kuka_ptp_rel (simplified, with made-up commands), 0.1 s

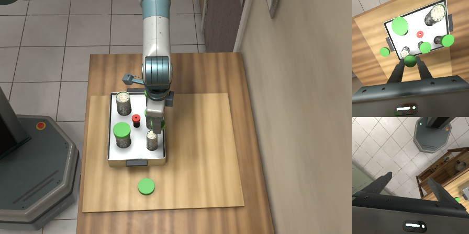R joints 111 58 -89 129 -69 98 -108, 440 -281 321, 0 0 -100, 0 100 0, 128. L joints 98 52 -101 93 -86 85 -99, 641 364 180, 1 1 -100, -64 77 0, 42. Torso joints 739. Base. Camera 1124 -74 1252, -37 39 -85, 68 73 4

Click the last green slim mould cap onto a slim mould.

L: PTP_REL {A1 -0.54, A2 -0.09, A3 0.00, A4 0.54, A5 -0.48, A6 -0.75, A7 0.68}
L: GRIP(31.8)
